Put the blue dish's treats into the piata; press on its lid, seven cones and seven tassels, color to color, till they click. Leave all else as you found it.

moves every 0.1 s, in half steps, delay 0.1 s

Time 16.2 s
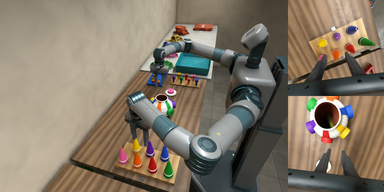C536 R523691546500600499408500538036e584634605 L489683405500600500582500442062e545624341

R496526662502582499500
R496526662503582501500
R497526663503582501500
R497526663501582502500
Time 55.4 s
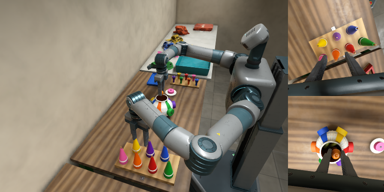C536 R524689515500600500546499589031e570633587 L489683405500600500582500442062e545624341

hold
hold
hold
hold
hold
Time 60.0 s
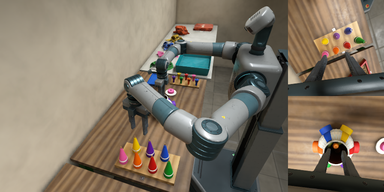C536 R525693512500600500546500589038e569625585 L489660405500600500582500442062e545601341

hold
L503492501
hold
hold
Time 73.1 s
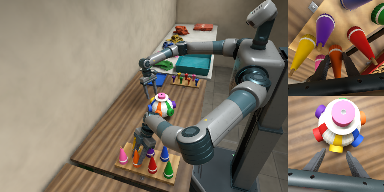C536 R508706532517597481423500436071e571632587 L481713398465591476557500418045e540616345

R511556494 L503390503
R509546495 L504374516504498492500e508452493
R505534496 L509370535511496483500e496448508
R504522499 L514388565522494468500e479448529
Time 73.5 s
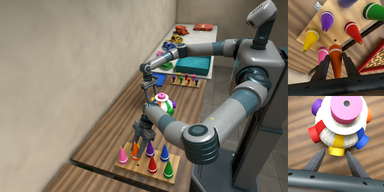C536 R510716530517597481424500436071e572638585 L482694399467592477558500418045e543608342

L518414600534492453500
R503502501498500501494 L521448626544490441500
L524476645552488434500
R503498501500500500494 L527502652556488432500
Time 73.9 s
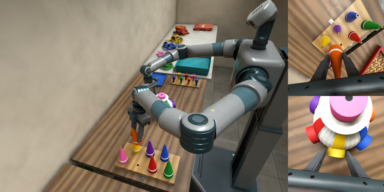C536 R510718530517597480423500436065e572639585 L484681415494600495562500421045e536603351

L526520655558488432500
R504498499500500500494 L526538650557488436500e440566586
L523554643556488439500e449584585
R505498502500504500494 L521566635554488444500e456600587
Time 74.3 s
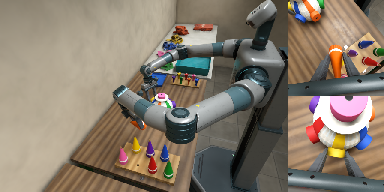C536 R510718530517597481423500436055e572639585 L487684437527594523566499425045e528609361

R510498503500508500500 L517576626553488448500e463618589
R516498509500520500500 L518582617550488451500e471628594
R526498514500532500500 L518584613547488455500
R534498517500544500500 L522582605541490461500
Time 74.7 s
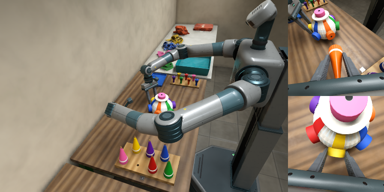C536 R511718531516597480421500439055e573639587 L489695458551570550570500429045e522626375

R537498520497548499500 L530580598534492470500
R534498517497542499500 L536574585526494478500
R528498513497532499500 L540564573516496486500
R520498508500520500500 L535546555510496492500
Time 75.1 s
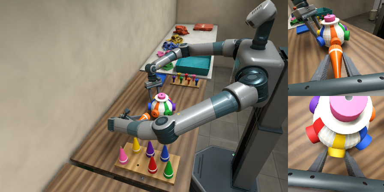C536 R516718534510597476407500463055e581640597 L494710476561545566574500432045e521649391

L528526536
R507496502500504500500 L518510521
L510502509500500500500
hold
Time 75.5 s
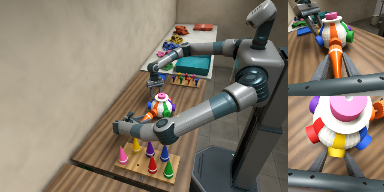C536 R518718535508597475405500469055e582640598 L498715482561541568574500433045e522652393

hold
hold
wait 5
L506496500
L510498503499500503500
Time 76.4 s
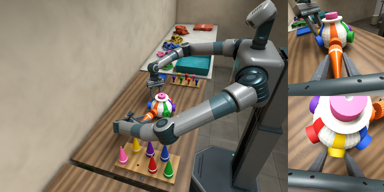C536 R518718535508597475405500469055e583640599 L498715482561541567574500433045e522652393

L513498506
L514498510
L518498515
L520496518
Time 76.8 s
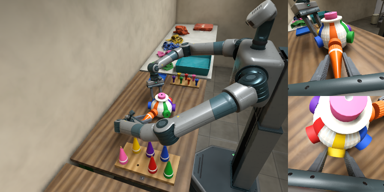C536 R518718535508597475405500469055e583640599 L500715484561542567574500433045e522652392

L516496513
hold
L505498502
hold
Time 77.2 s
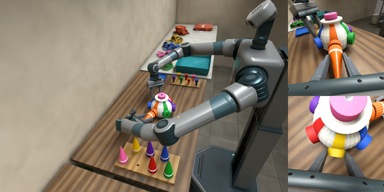C536 R518718535508597475405500469055e582640599 L501715485561542567574500433045e522652391

hold
L510498509
L519498516e495498510
L524496525
L527496526
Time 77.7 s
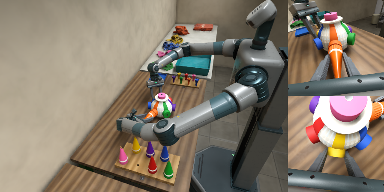C536 R518718535508597475405500469055e583640599 L503715487560543567574500433045e522651391

L533498532
L535498536
L532498533502502499497
L523500528
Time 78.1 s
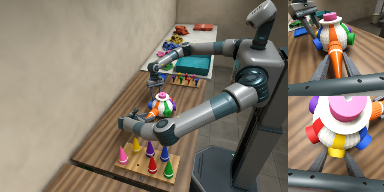C536 R519718537509597477406501467056e583640599 L505715488561544567574500433046e522650391

L507500514501500497506
L496500501
L493498498502498499500
hold
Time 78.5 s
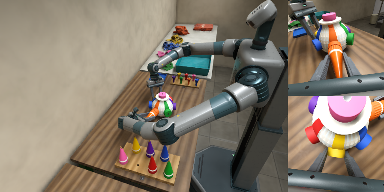C536 R518718536509597477405501468055e582640599 L505715488562543566573500431046e522651392

hold
hold
hold
hold
L501498504500496500516
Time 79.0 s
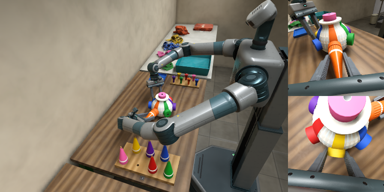C536 R518718536509597476405501468055e582640599 L504715488562543566573500432046e522651392

hold
hold
hold
L500490496
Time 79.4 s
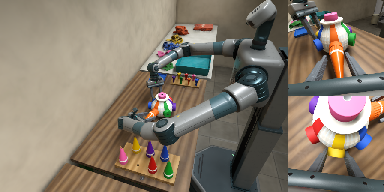C536 R518718535509597476405501468055e582640598 L504715489561543567574500433062e522651391

L495474491497500503500
L491452476492498507500
L488432455482492515500
L493426430472484523500
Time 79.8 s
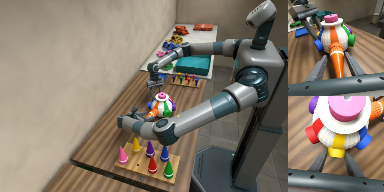C536 R518718535509597476405501468055e582640598 L503712487560545566574500433062e522649389

L504436407461476532500e521378373
L516450387453468535500e537370365
L524458369443460536500e551362368
L531462354437456536500
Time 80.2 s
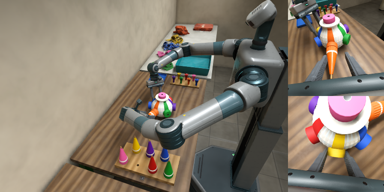C536 R518718535509597476405501468055e582640598 L503702474543566561582499443062e525630369

L536460344430454535500
L538458339426452530500
L537456337422452525500
L538456332418450520500e527432475
